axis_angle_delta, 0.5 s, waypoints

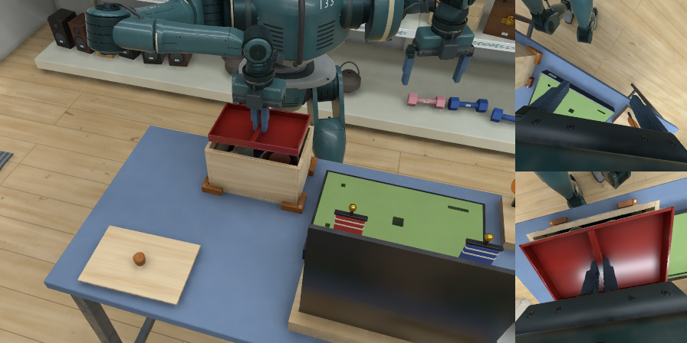R 328 -109 943, 6 1 -100, 34 94 3, 9. L 280 291 1022, 0 0 -100, 0 100 0, 110. Base. Camera 1142 -146 1666, -68 2 -74, 5 100 -2

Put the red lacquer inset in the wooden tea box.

right position: 0.0 0.0 -1.0; rotation: -0.06 0.66 -0.75 0.1; gripper: 0.0
left position: 0.0 0.0 0.0
base: 0.0 0.0 0.0
